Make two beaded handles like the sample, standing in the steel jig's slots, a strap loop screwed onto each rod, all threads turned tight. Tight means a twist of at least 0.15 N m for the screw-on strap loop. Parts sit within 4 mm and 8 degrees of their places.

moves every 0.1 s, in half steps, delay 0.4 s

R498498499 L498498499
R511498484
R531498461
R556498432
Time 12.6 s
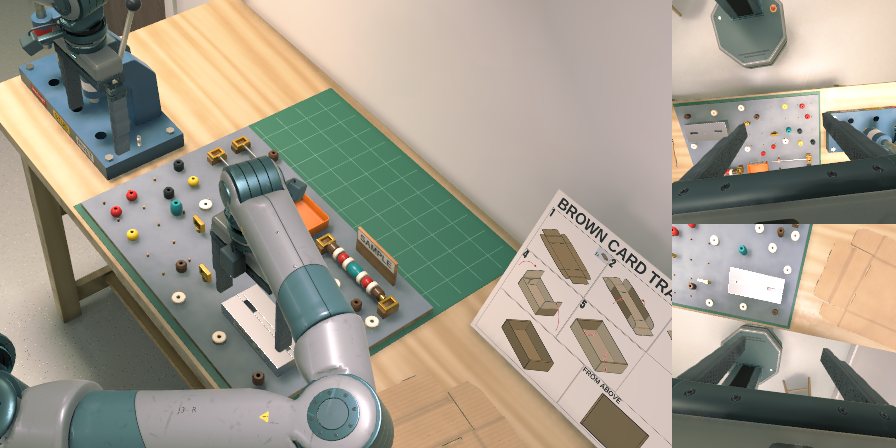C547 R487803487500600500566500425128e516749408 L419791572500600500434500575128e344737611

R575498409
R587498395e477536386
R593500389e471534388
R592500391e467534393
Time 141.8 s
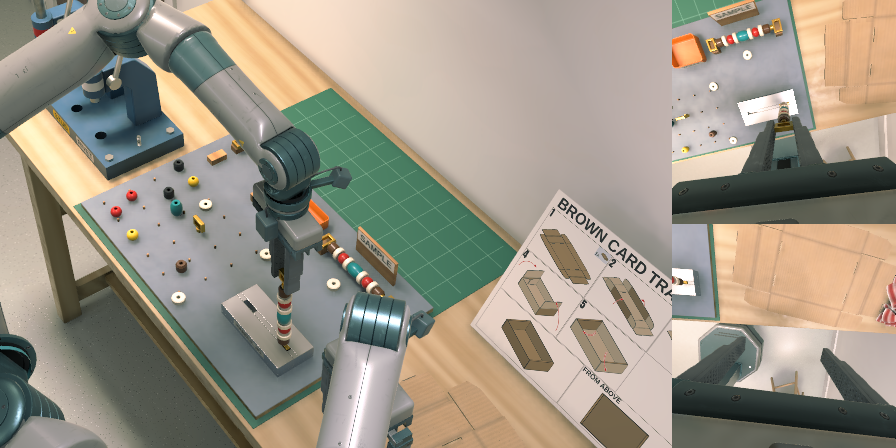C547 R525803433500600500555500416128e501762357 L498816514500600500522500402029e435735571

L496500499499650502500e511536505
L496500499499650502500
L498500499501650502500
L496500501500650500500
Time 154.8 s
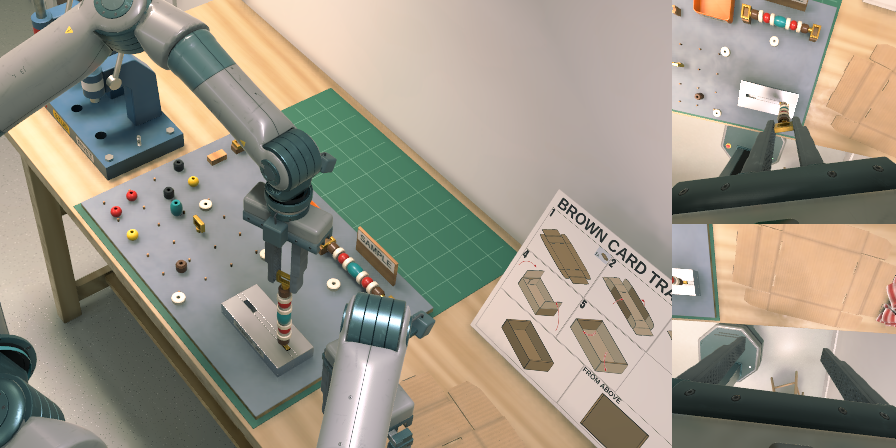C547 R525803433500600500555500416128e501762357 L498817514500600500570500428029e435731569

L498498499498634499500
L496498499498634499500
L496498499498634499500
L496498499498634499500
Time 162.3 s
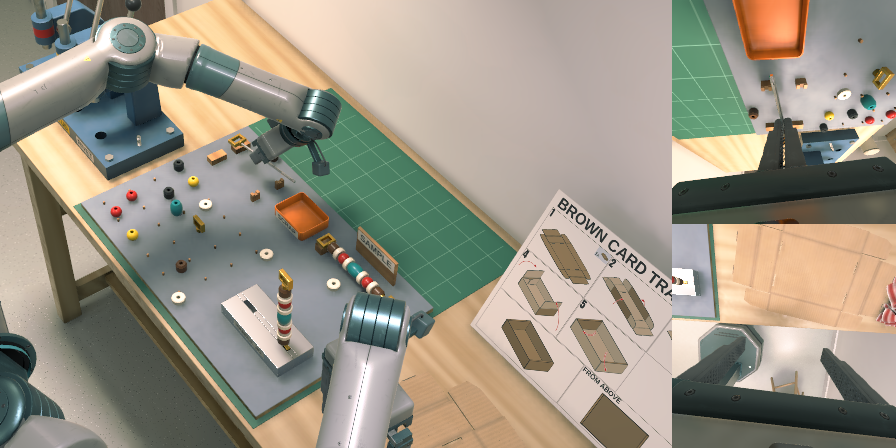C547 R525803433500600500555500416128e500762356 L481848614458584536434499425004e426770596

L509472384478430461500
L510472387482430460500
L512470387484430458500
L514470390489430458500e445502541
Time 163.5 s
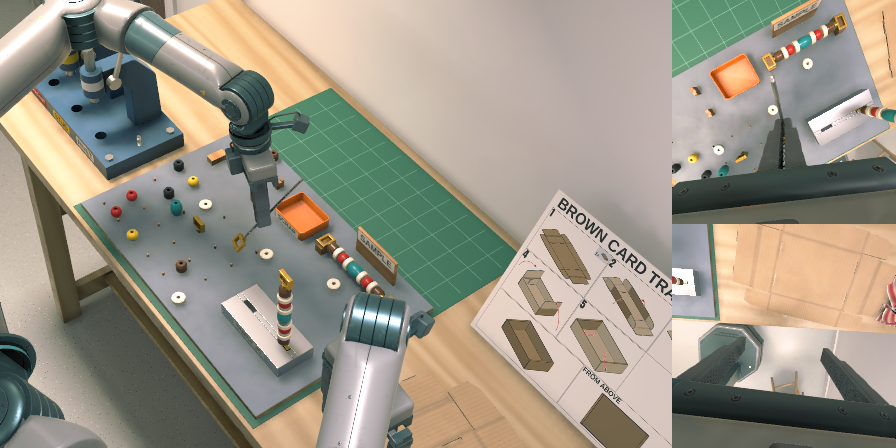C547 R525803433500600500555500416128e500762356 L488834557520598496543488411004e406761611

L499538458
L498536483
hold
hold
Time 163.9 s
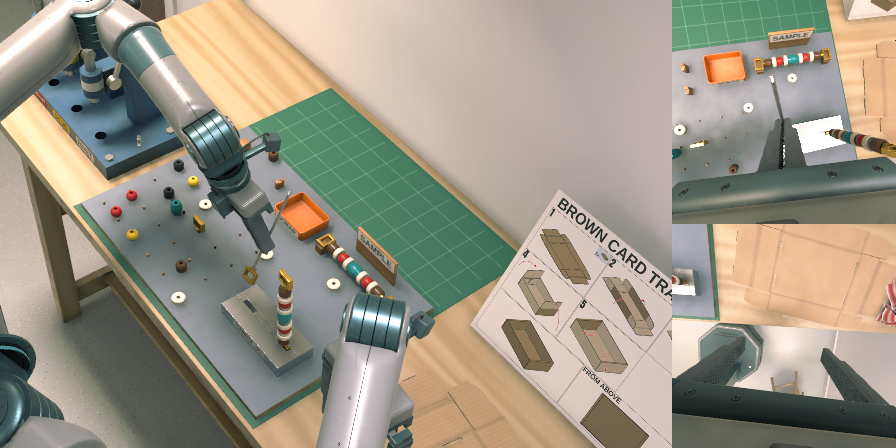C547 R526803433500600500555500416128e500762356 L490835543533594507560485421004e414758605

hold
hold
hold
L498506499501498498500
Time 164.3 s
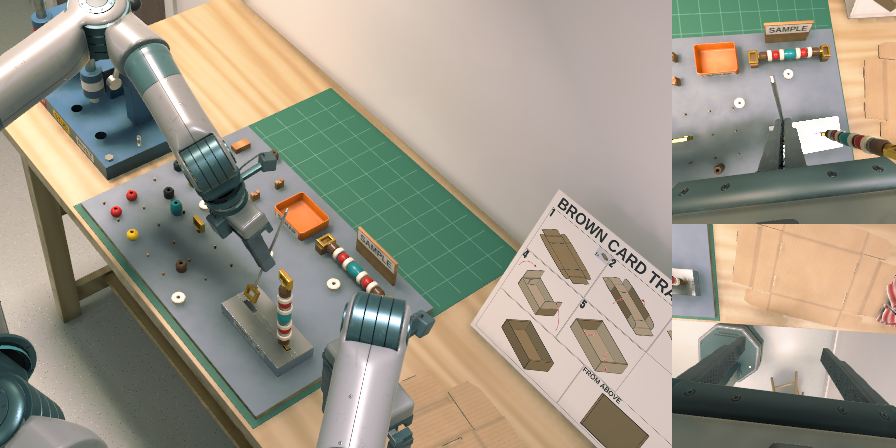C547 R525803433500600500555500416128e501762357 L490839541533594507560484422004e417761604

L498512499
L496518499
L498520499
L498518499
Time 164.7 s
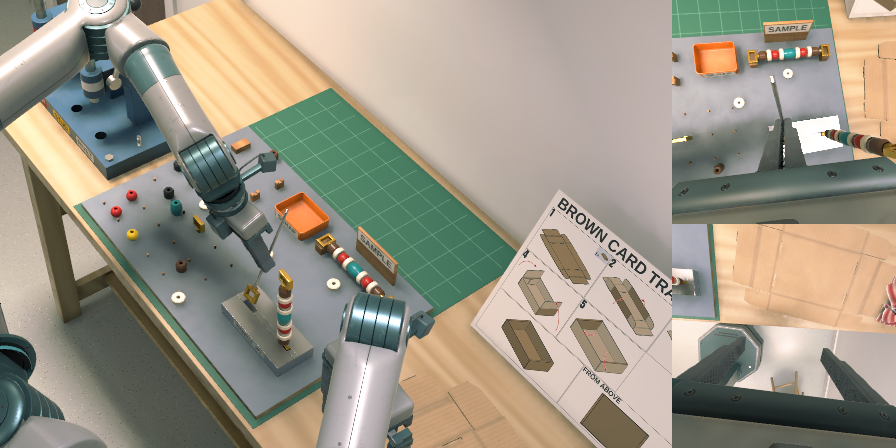C547 R525803433500600500555500416128e500762356 L490839541534594507561484422004e417761604

L498514501
L496508505
L494504507502500499500
L488498505509498488500e504492495
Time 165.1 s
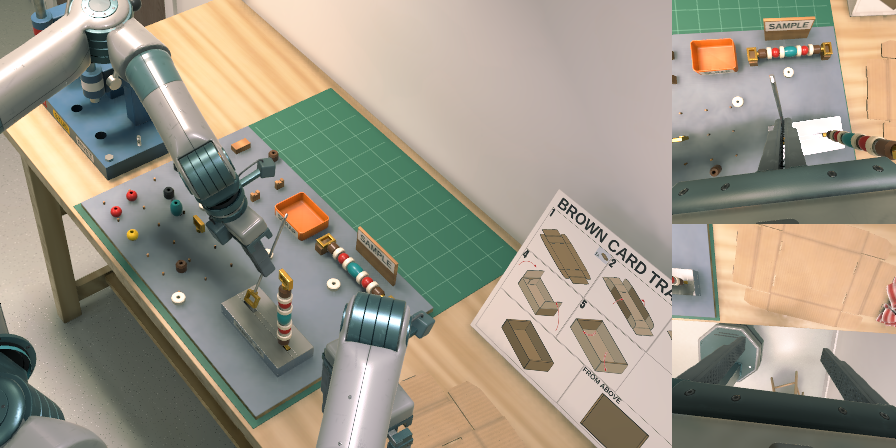C547 R525803433500600500555500416128e500762356 L490842541534594507561484422004e417764604

L484492500519496476500
L479488494525494468500
L475488491530492465500
L474490489530492465500
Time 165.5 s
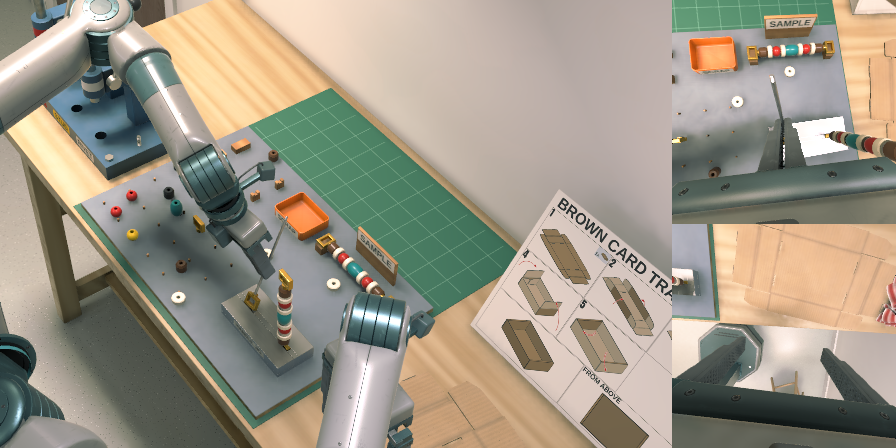C547 R525803433500600500555500416128e500762356 L489844542535593509561484422004e417764604

L473492486530492465500
L473494484532492467500e565518437
L474496480535494472500e576516419
L482498481533496484500e573504416
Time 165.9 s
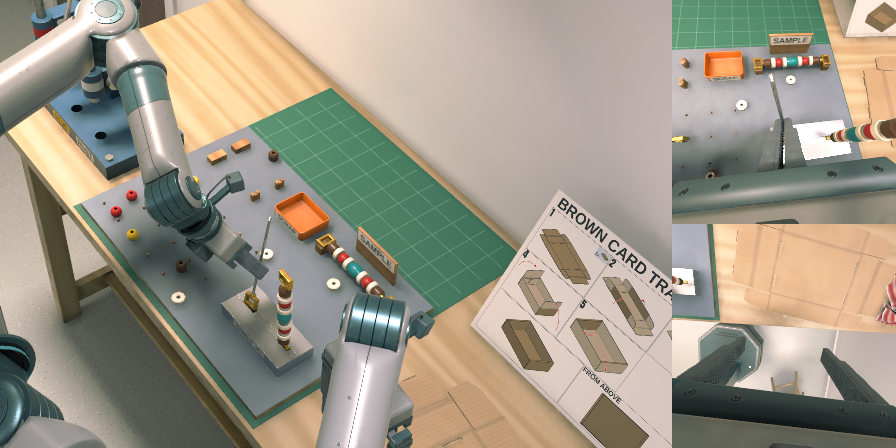C547 R525803433500600500555500416128e500762356 L486842540555580526561484422004e421764600

L492500483529498500500e561480421
L500504485522498510500e546470432
L503508488515498512500e534466445
L502514492510500509500e523484463
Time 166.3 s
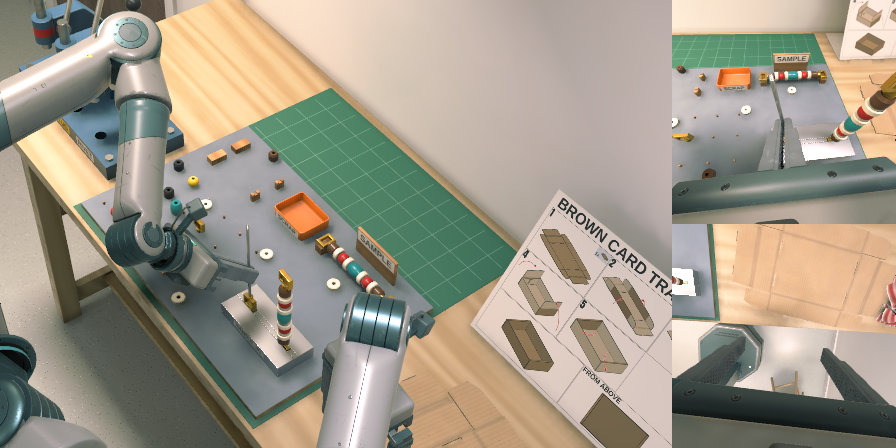C547 R526803433500600500555500416128e501762357 L483841537565565539561487421004e432767589

L500516494e514496479
L499514496
hold
hold
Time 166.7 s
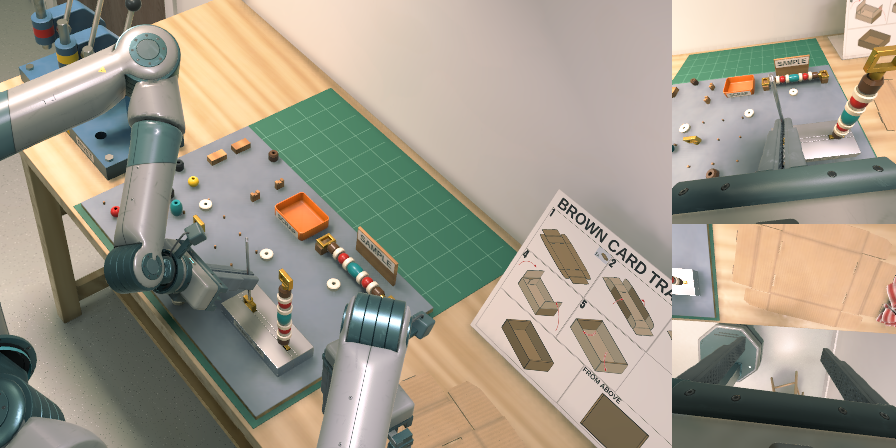C547 R526803433500600500555500416128e501762357 L484843535561563547562499421004e439762579

hold
hold
L496502499
L496504499498500501523
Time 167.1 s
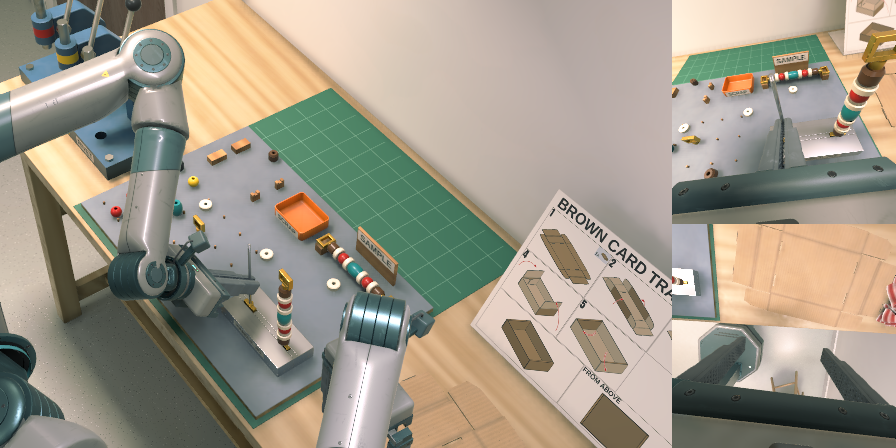C547 R525803433500600500555500416128e501762357 L484844535561564548562500421004e440763578

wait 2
L498500501500500500500
L494496498
L473488484
L451478468e517476469
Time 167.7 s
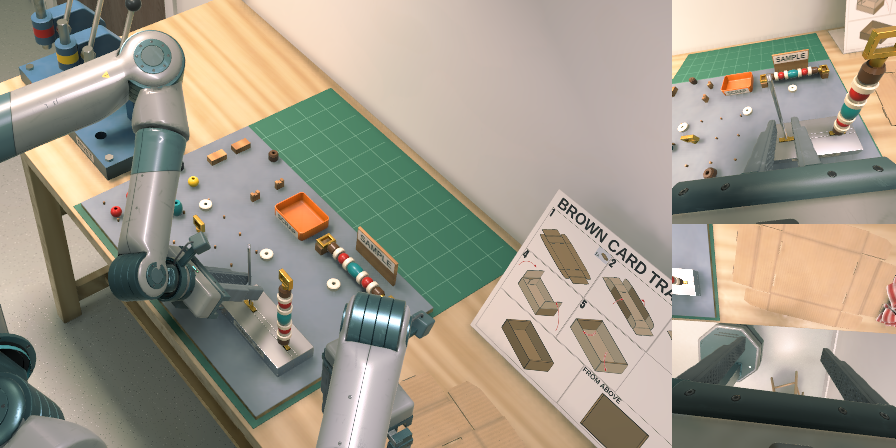C547 R525803433500600500555500416128e500762356 L484845534560564547562500421027e440764578

L432470467e518456457
L426468482499500502500e509450475
L435474524497502503500e477458523
L453484566494502507500e444464574
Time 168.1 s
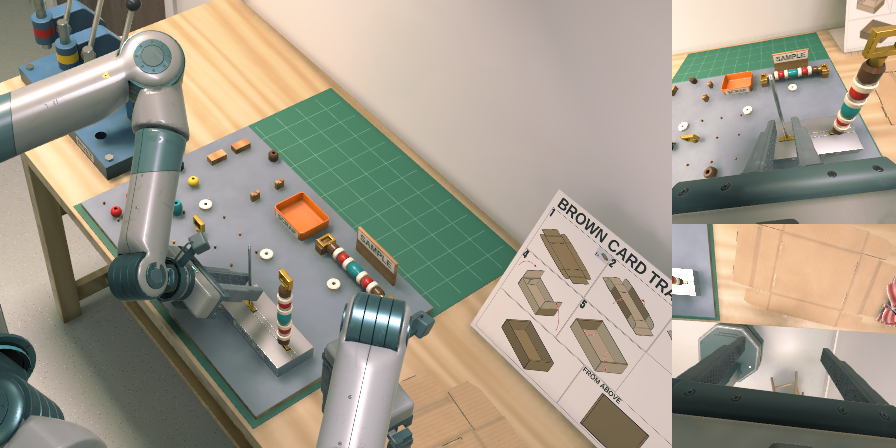C547 R525803433500600500555500416128e501762356 L482845533560564547562500421027e441763576

L475496605493504511500
L492504628490504514503
L506510636489506516500e357470650
L514512639487508517500e347472634
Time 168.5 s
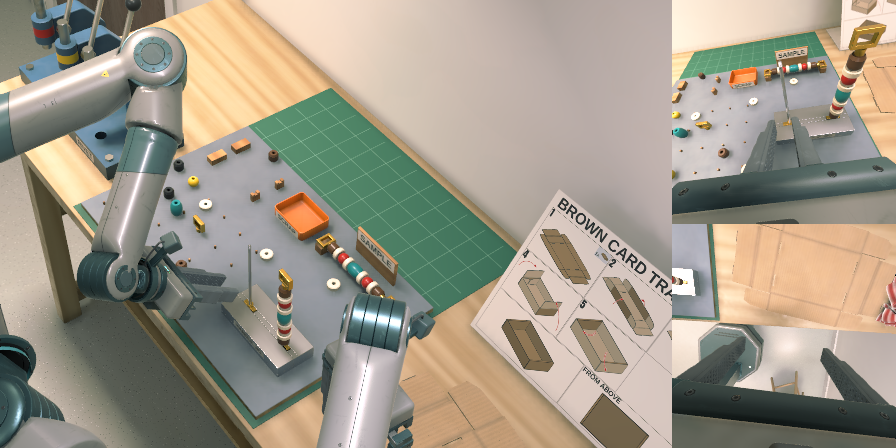C547 R525803433500600500555500416128e501762357 L472840531560565546561500421027e439756577

L521514636487508517500e350476614
L524516637487508517504e360484594
L526518638487508517500e374488575
L528518638487508517500e390506561
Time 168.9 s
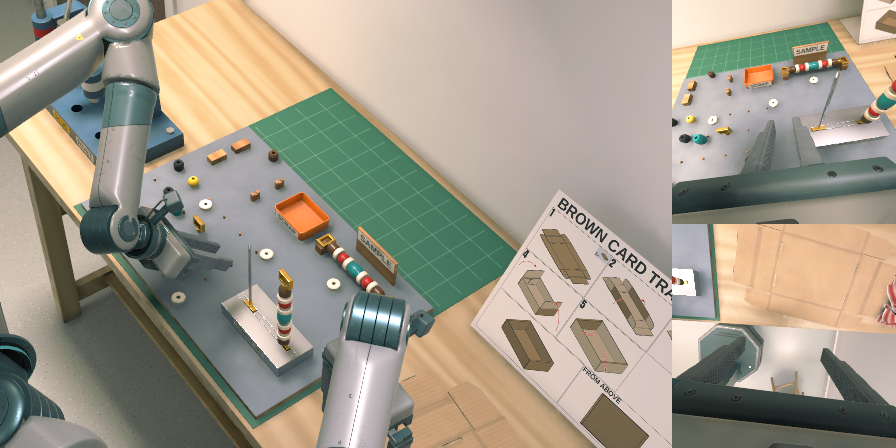C547 R525803433500600500555500416128e501762357 L471841552556572541559500419030e418751600

L531518637489508518500e405516553
L531518637489508516500e419538546
L531518637489508516500e439534533
L529520637489508516500
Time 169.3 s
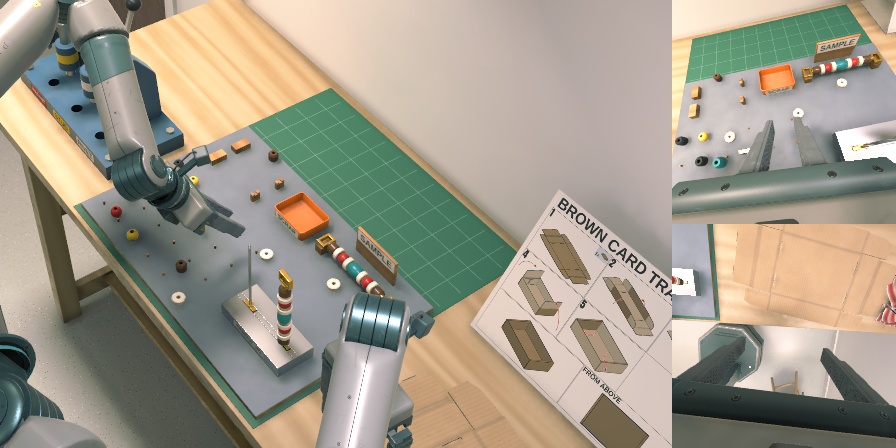C547 R525803433500600500555500416128e500762356 L476845577549581532554500416034e396748614

L531518637489508516500
L531518635489506516500
L531516635492506514500
L530516631495504511500
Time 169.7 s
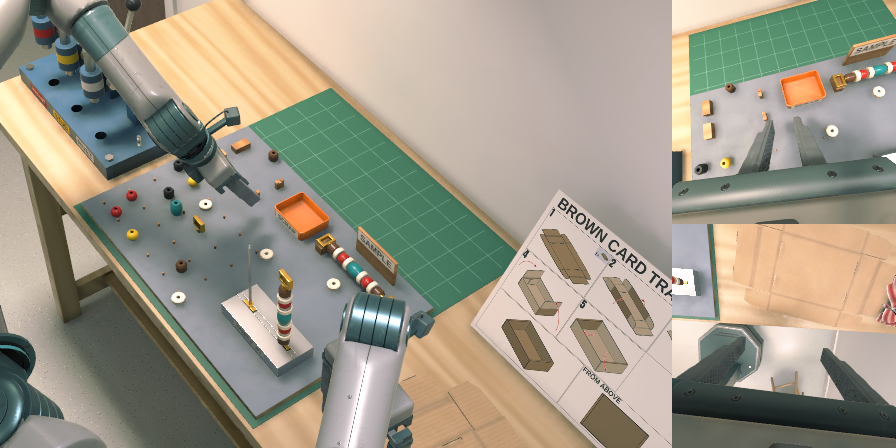C547 R525803433500600500555500416128e500762356 L480848597542587526551500414034e385753620

L526512615498504506500
L521510591499502502500
L513504558
Le511506497
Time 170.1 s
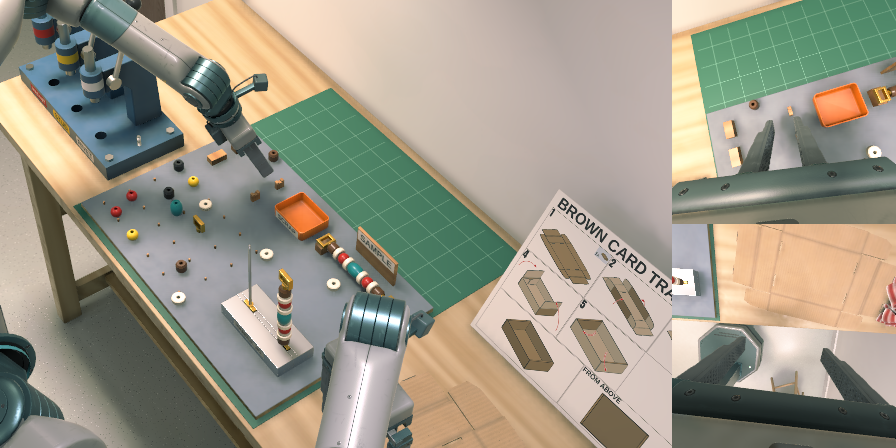C547 R525803433500600500555500416128e500762356 L486851622534592518548500412034e385757621

hold
hold
hold
hold
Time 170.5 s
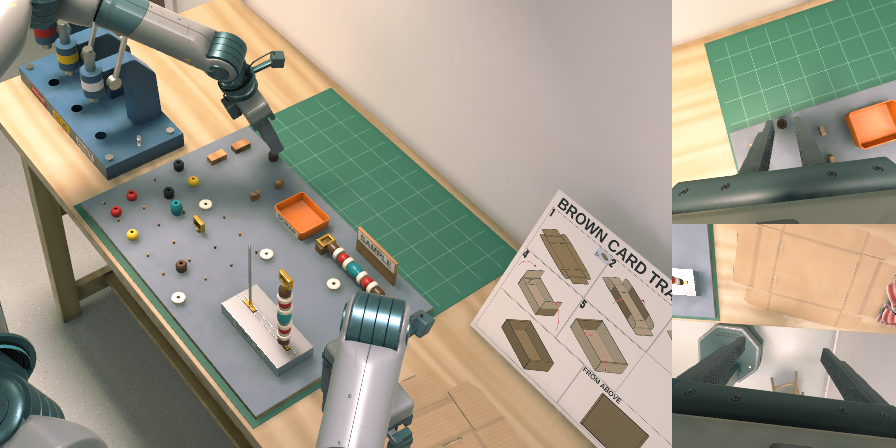C547 R525803433500600500555500416128e500762356 L489853634533593517547500412034e386760621

hold
hold
L499498498
hold
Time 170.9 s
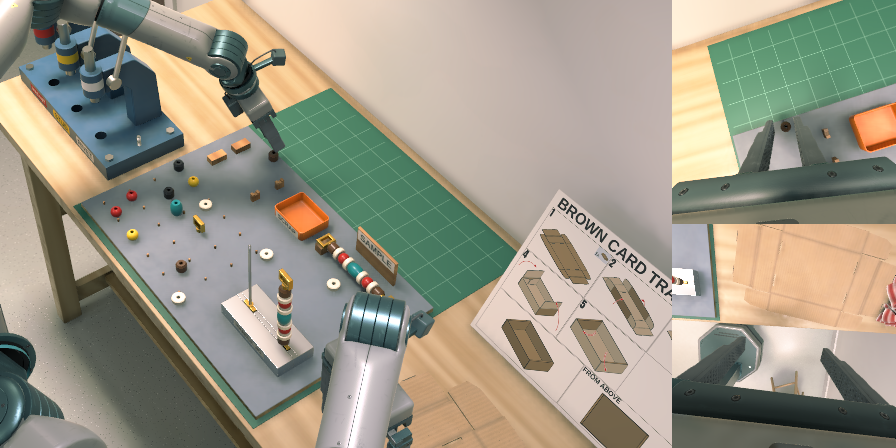C547 R525803433500600500555500416128e500762356 L489853634533593518547500412034e387760621

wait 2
L500530500
L500558500
L500566500
L498550499
L498524501500500500500
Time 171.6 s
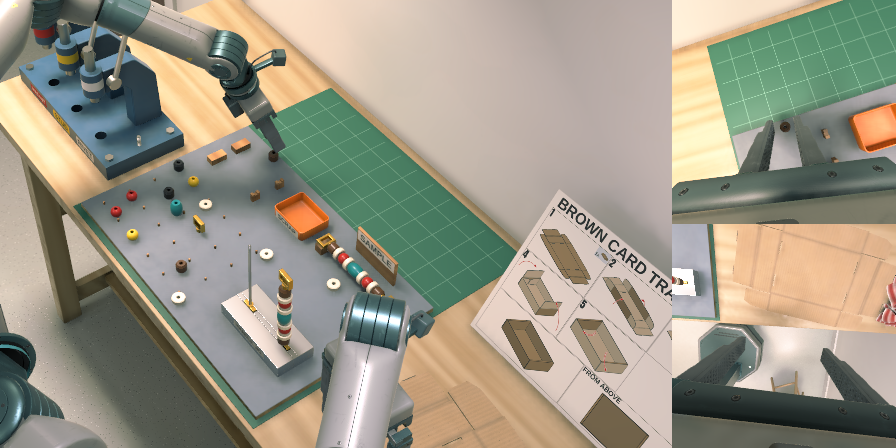C547 R525803433500600500555500416128e500762356 L490853634533593518547500412034e387760620

hold
hold
L498498499
L498498499500500500467
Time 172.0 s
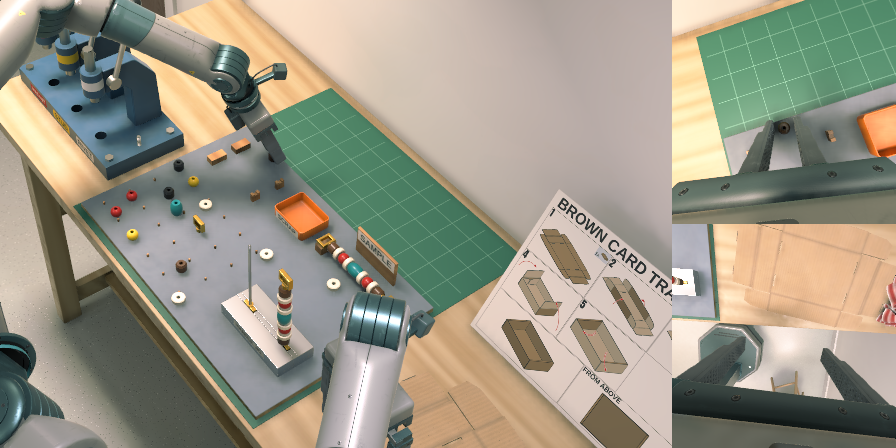C547 R526803433500600500555500416128e500762356 L490862634533593518547500412034e389765620

hold
hold
hold
L498492499
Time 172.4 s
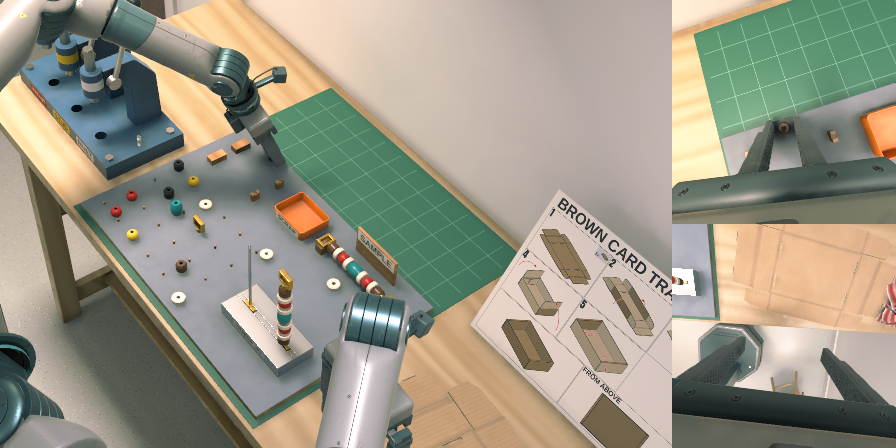C547 R525803433500600500555500416128e500762356 L490863634533593518547500412025e389765620

L499466498
L498436491
L496408468e491446495
L492398438e492434492
L490400408e497430487
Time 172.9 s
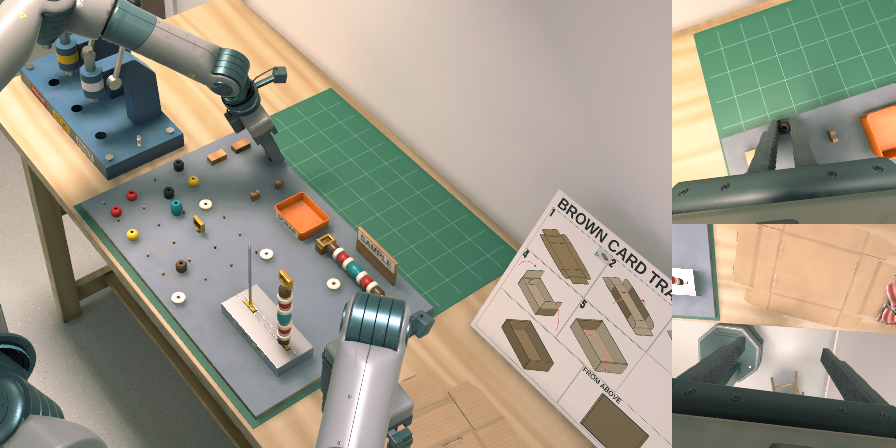C547 R525803433500600500555500416128e500762356 L490863634533593518547500412020e389765620

L489412387e502434484
L489426375e512440480
L491436367e519444476
L490442364e526448472
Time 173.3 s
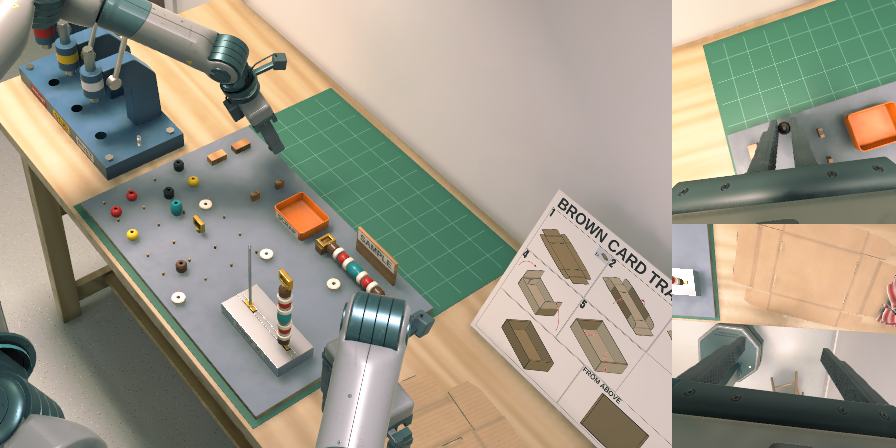C547 R525803433500600500555500416128e500762356 L489847626534592518547500412020e386755620

L489446360e534450468
L489448360e539450465
L487450359e544450460
L489450360e548450455
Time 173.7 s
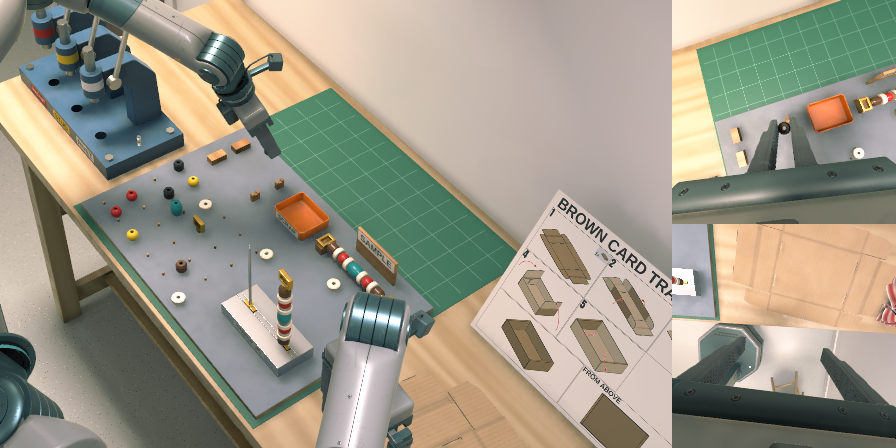C547 R525803433500600500555500416128e500762356 L488837608534592518547500412020e388745616

L488450362e549450449
L488450362e553450444
L488448362e554448438
L488448362e556448432
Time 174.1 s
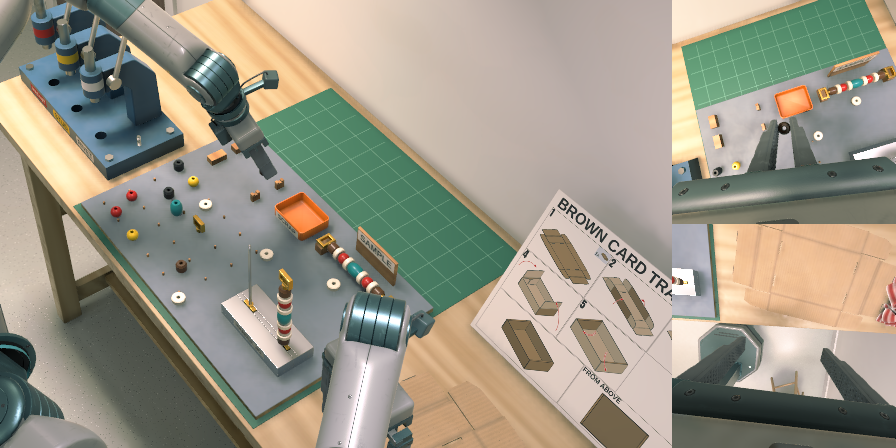C547 R525803433500600500555500416128e500762356 L487828585533593518547500412020e395736610

L488450362e555450428
L487454366e554454426
L488462378e551460427
L489480404
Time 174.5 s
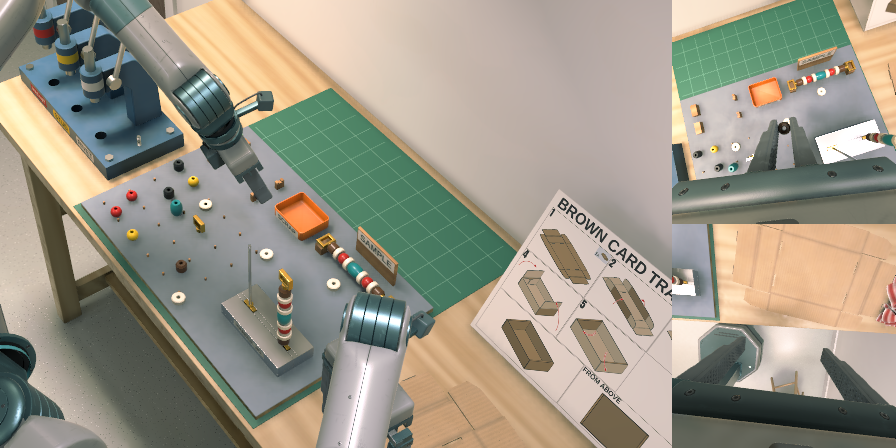C547 R525803433500600500555500416128e500762356 L486820562533593518547500412020e403727600

L491500433
L493508465
L495508486
hold
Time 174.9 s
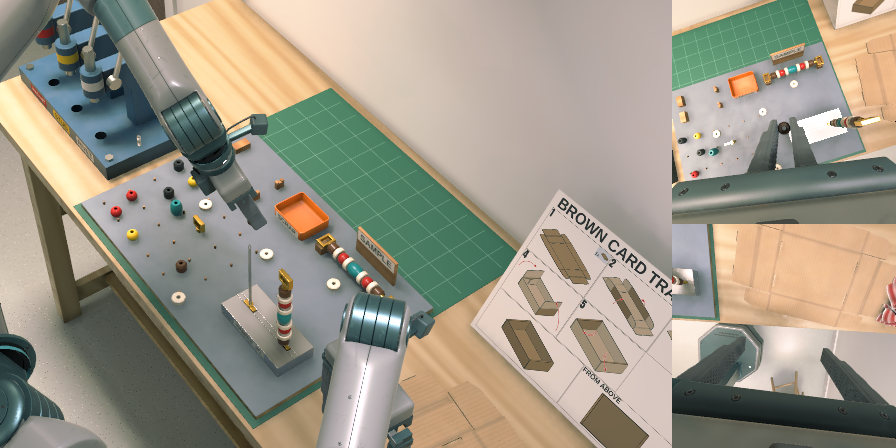C547 R525803433500600500555500416128e501762357 L485813541533593518547500412020e411719588

hold
L498498499
hold
L498500501
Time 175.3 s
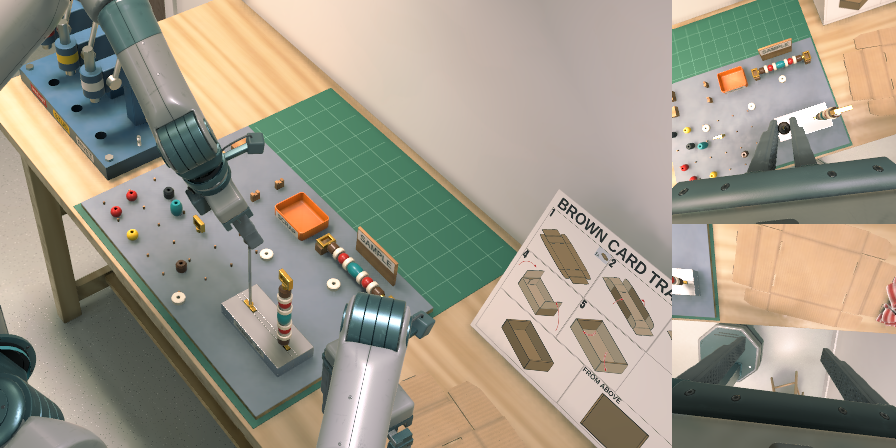C547 R525803433500600500555500416128e501762357 L484814534533593518547500412020e414719585

L496502501
L496506501
L496510501
L498512501
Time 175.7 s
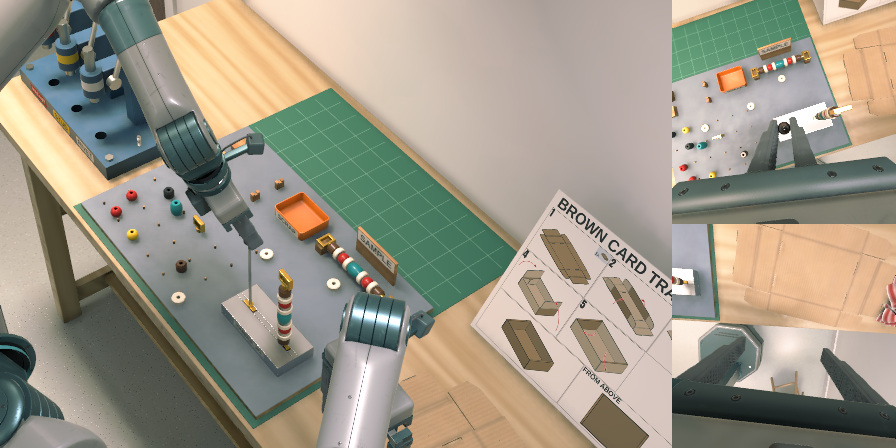C547 R525803433500600500555500416128e501762356 L484814534533593518547500412020e414719585

L498512501
hold
hold
hold
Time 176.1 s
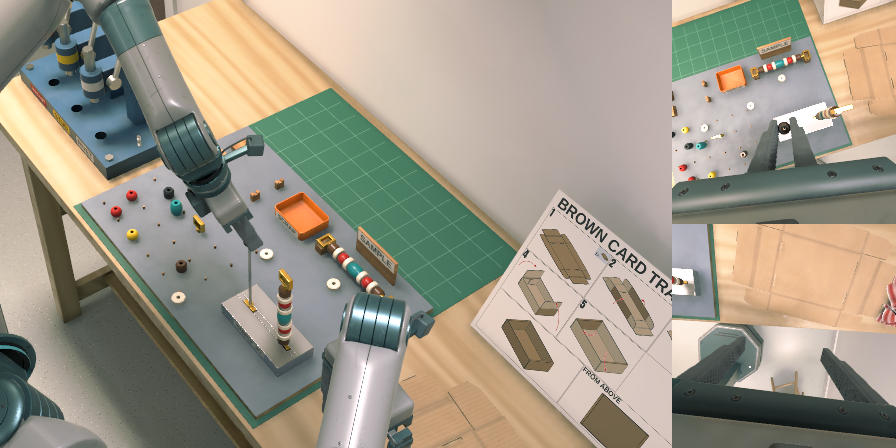C547 R525803433500600500555500416128e501762356 L484816534533593518547500412020e415720586

hold
hold
hold
L496498501
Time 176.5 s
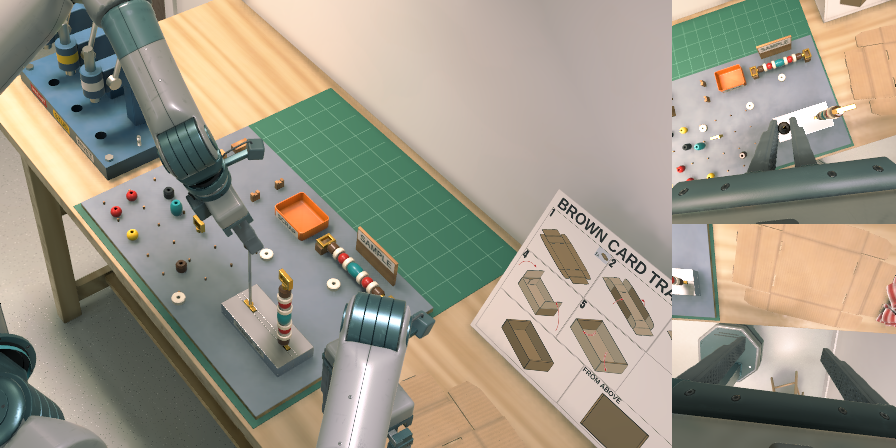C547 R525803433500600500555500416128e501762356 L484817534533593518547500412020e415721586

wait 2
L496524501
L498550501
L498582501e535546501
L498596501e539554500
L496604501e542562499
L496606499e544570500
L496606499e541572503
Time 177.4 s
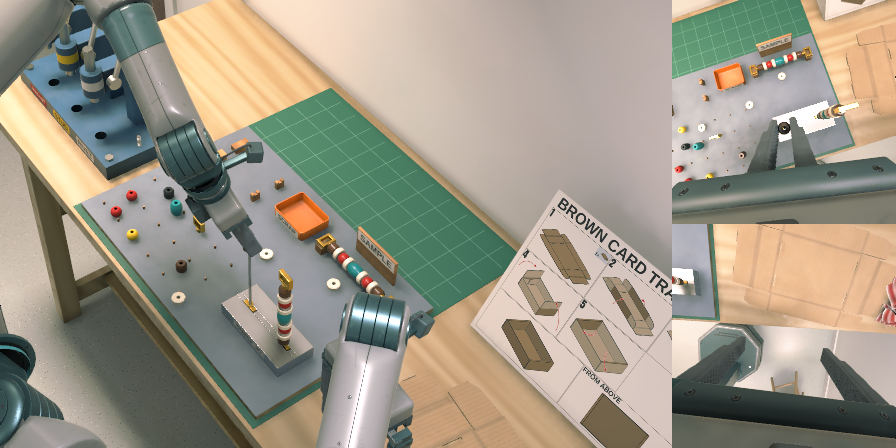C547 R525803433500600500555500416128e501762356 L484821534533593518547500412020e418725586

L496602501e539574500
L496586501e534568499
L496568501e525554501
L496540501
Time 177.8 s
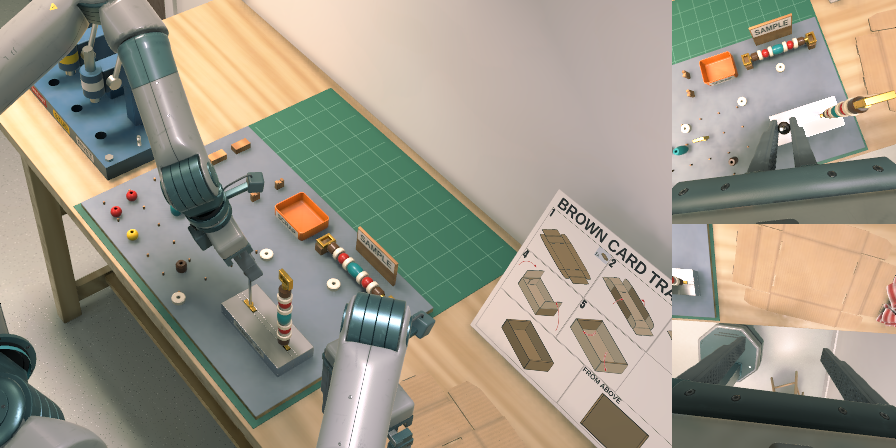C547 R525803433500600500555500416128e501762357 L484841534533593518547500412020e425735586

hold
L498504499
L498500499
hold
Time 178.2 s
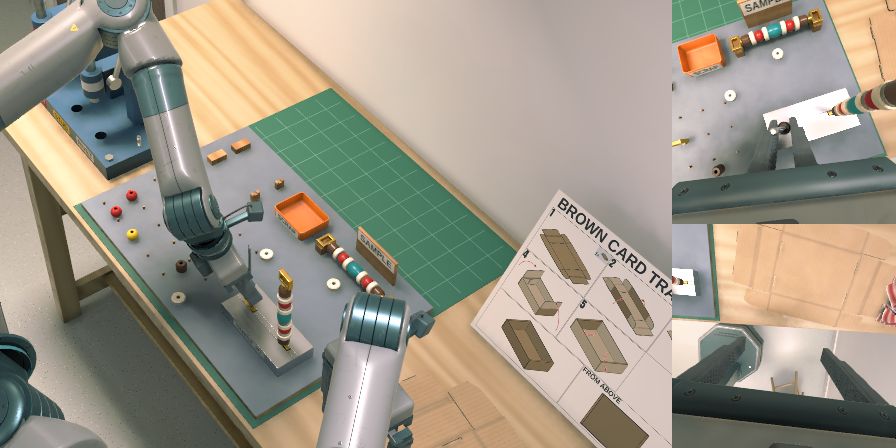C547 R526803433500600500555500416128e500762356 L484853535533593518547500412020e429744586

hold
L498498501500500500513
hold
hold
hold
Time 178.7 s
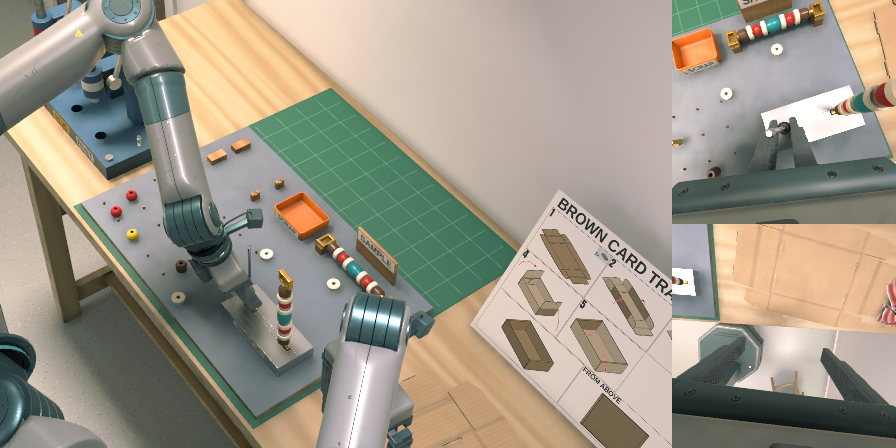C547 R525803433500600500555500416128e500762356 L484854534533593518547500412020e429745586

L498480499
L498452499
L505416504e473442501
L514390510e463426500
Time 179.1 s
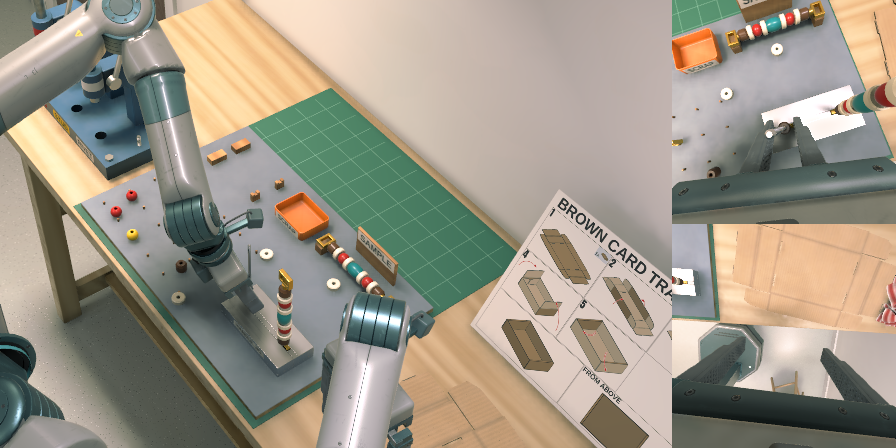C547 R525803433500600500555500416128e500762356 L484854534533593518547500412033e429745586

L536386520500500500503e463432500
L562404532e475456499
L585438544e494490500
L607474554e513520499
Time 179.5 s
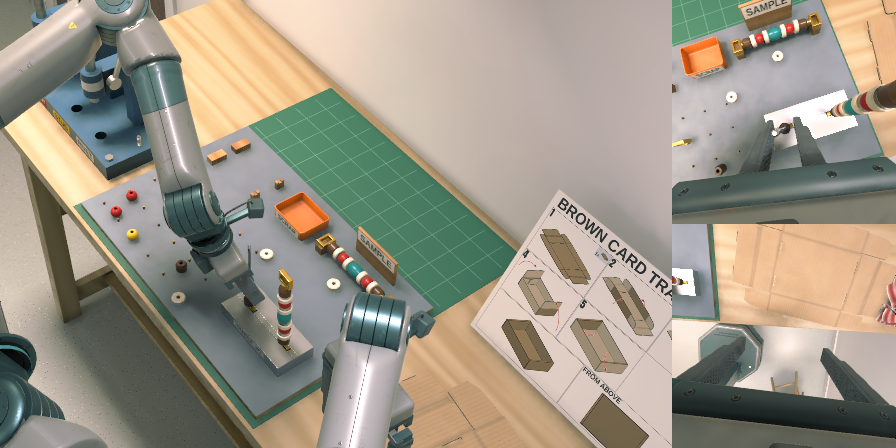C547 R525803433500600500555500416128e500762356 L485844535533593518547500412033e426737586

L615510558501500498503e530546496
L617538559e542564491
L604564553e547576488
L587586545e547586486
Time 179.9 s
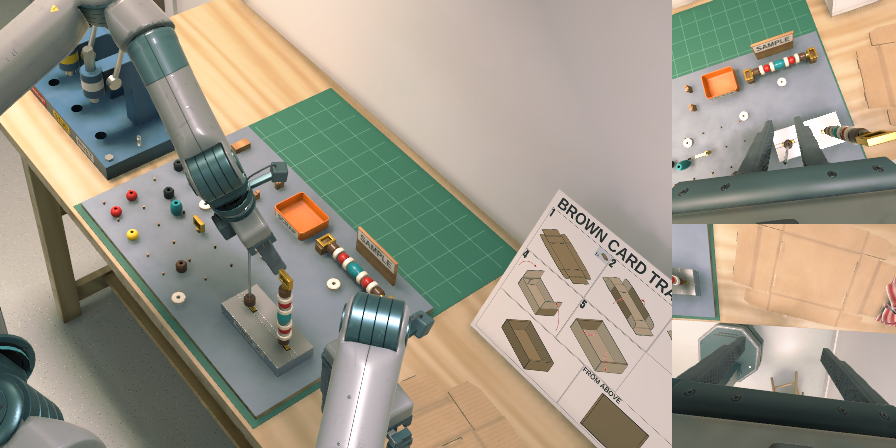C547 R525803433500600500555500416128e501762357 L497831541532593518547500412036e423732586

L564596532e544584485
L538592519
L518570511
L503542503
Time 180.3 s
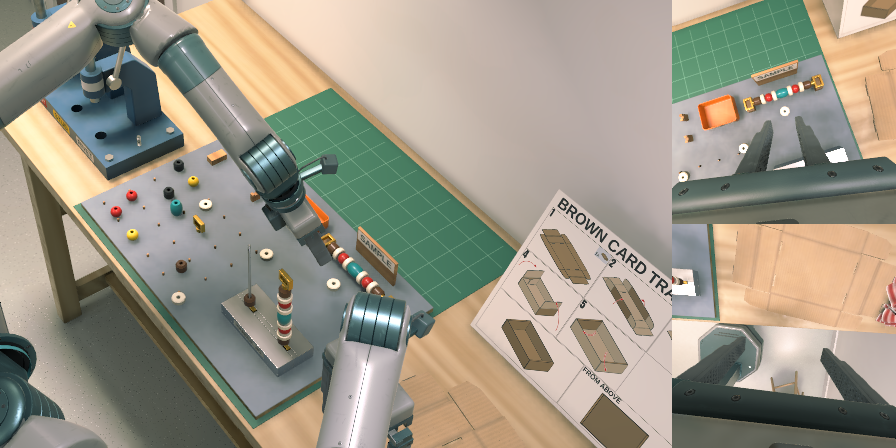C547 R526803433500600500555500416128e500762356 L515840550532593517547500412039e430743585

hold
L496504499
hold
hold
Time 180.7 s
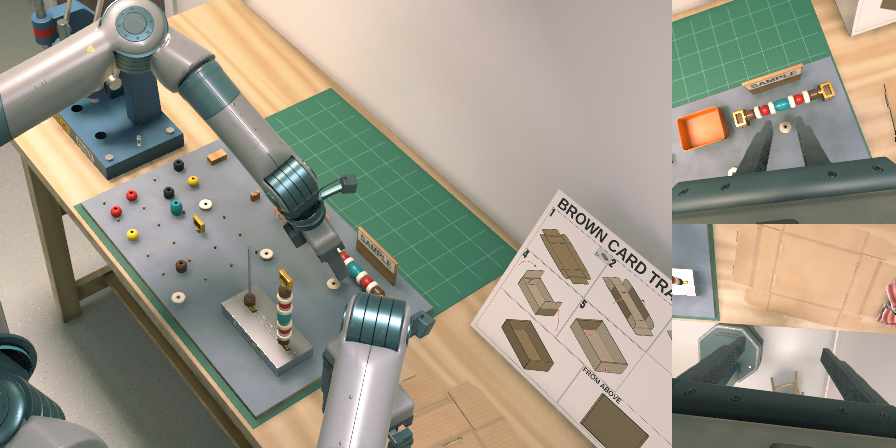C547 R526803433500600500555500416128e500762356 L521853553533593518547500412039e434753583

L498530501
L498558501498502499500
L498564501
L498546501
L498522499
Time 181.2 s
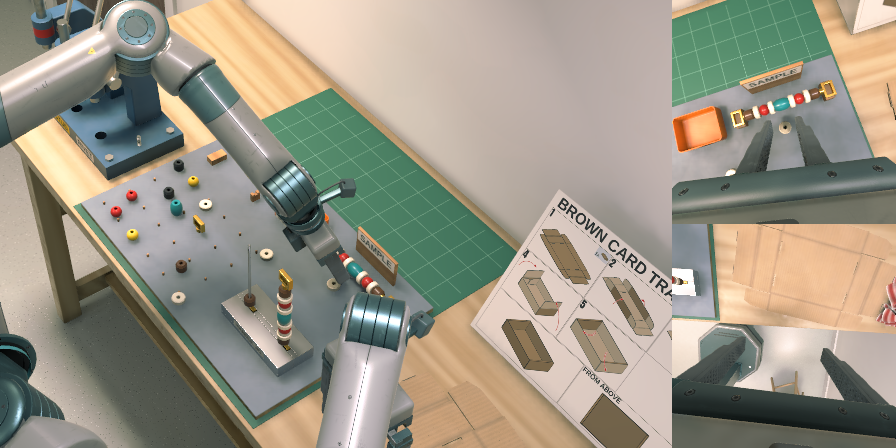C547 R525803433500600500555500416128e500762356 L521854553533593518547500412039e434754583

hold
hold
hold
L498498501500500500461
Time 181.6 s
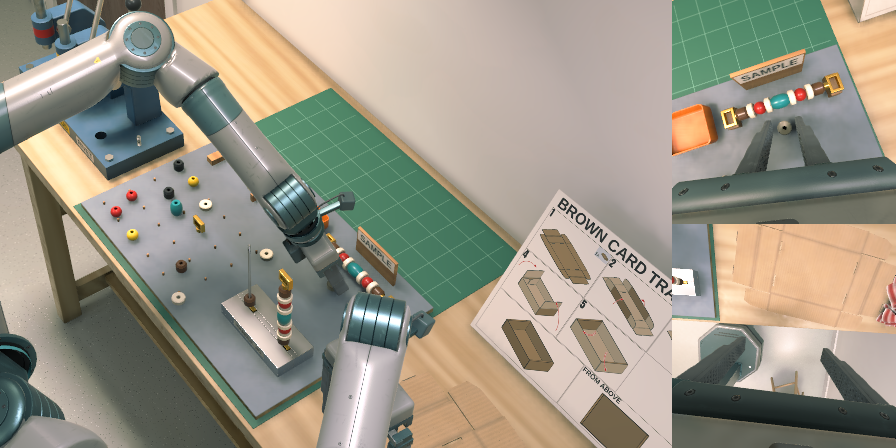C547 R526803433500600500555500416128e501762356 L521863553533593517546499411039e436760584

hold
hold
hold
L498494501
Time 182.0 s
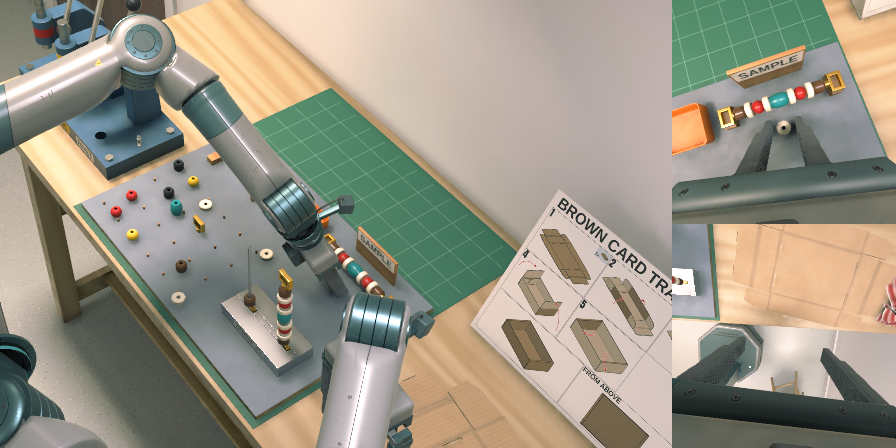C547 R525803433500600500555500416128e500762356 L521864553533593517546499411024e436760584

L496470501
L496442501e495462496
L490408497
L481386493
L469378485
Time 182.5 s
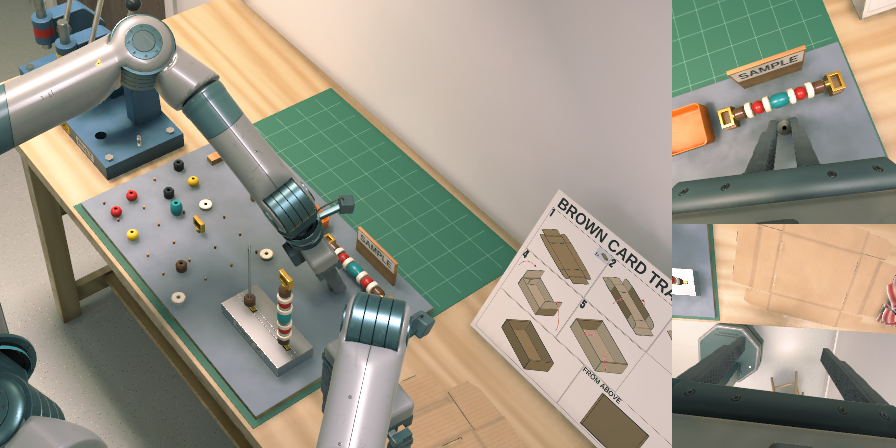C547 R525803433500600500555500416128e500762356 L521863553533593517546499411023e436760584

L456378480
L441386473
L428394468
L416406460e456420502
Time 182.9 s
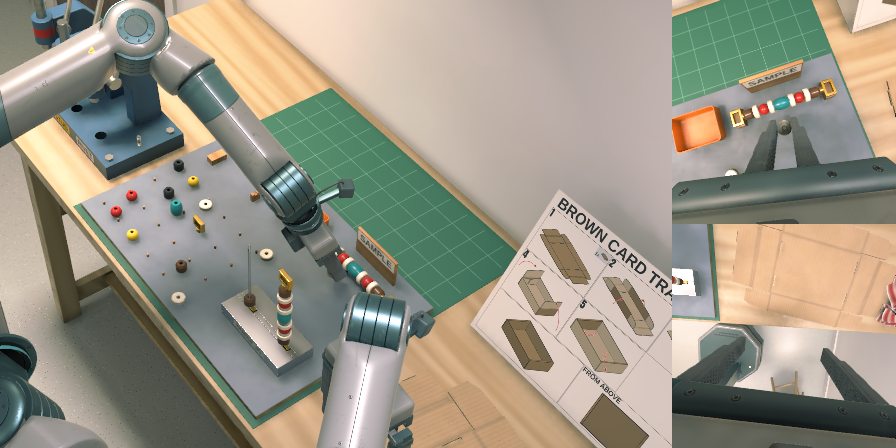C547 R525803433500600500555500416128e500762356 L519849552534593517546499411023e432748585

L406416456
L399422452
L399428454
L402438457
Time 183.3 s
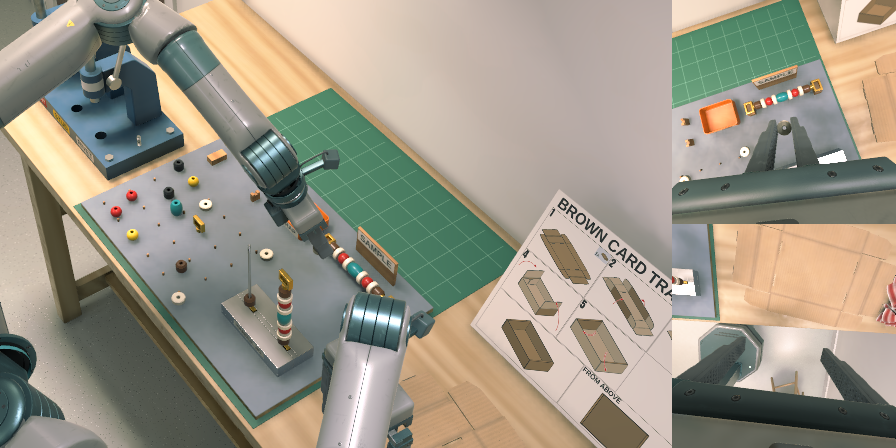C547 R525803433500600500555500416128e500762356 L510831548534592517546499411023e424735587

L413450462
L433474471e479466492
L454494479e494484492
L474506489
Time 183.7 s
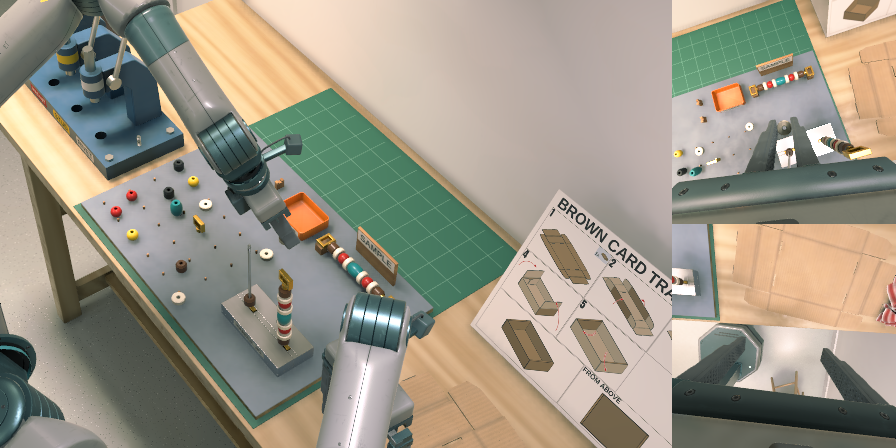C547 R525803433500600500555500416128e501762356 L495818540534592517546499411023e416723586

L487506494
hold
hold
hold
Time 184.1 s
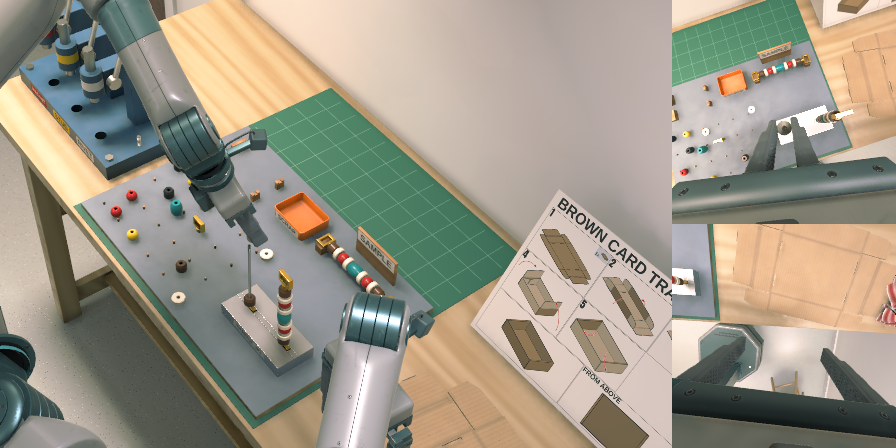C547 R525803433500600500555500416128e501762357 L484814535534593517546500411023e413719586

L496500499
L498506499
L498510499
L498512499
L498512499
